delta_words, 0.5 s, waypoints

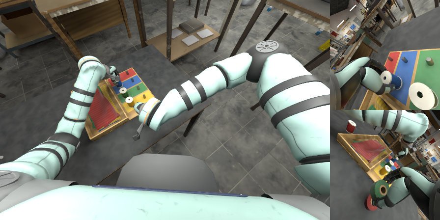R -97 474 204, 0 100 0, -61 0 79, 45, tips 13 6 104, 18 63 105, 3 64 105. L -262 506 430, 0 100 0, 3 0 -100, 29, tips 12 -17 105, 17 -59 105, 4 -59 105. Base. Camera 582, -1 90 44, 100 1 0

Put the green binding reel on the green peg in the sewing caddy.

R right 0 tipaway 0 close 15t501518498i499488497m500494499 L down 15 tipaway 0 close 15t501483496i500510498m500505498 B500500500
